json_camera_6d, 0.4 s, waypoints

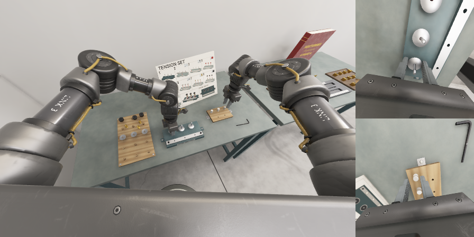R 327 -96 795, 0 59 81, 30 77 -56, 29. L -35 72 698, 0 58 81, 30 77 -56, 36. Base. Camera 645, 0 -59 -81
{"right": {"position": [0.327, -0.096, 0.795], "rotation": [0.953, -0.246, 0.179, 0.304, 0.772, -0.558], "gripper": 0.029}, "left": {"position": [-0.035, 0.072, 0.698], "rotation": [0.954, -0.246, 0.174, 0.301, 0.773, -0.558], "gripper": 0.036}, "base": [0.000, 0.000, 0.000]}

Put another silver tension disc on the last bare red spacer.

{"right": {"position": [0.327, -0.096, 0.794], "rotation": [0.955, -0.245, 0.170, 0.298, 0.776, -0.556], "gripper": 0.029}, "left": {"position": [-0.035, 0.073, 0.700], "rotation": [0.956, -0.236, 0.176, 0.295, 0.779, -0.553], "gripper": 0.050}, "base": [-0.001, 0.000, 0.001]}
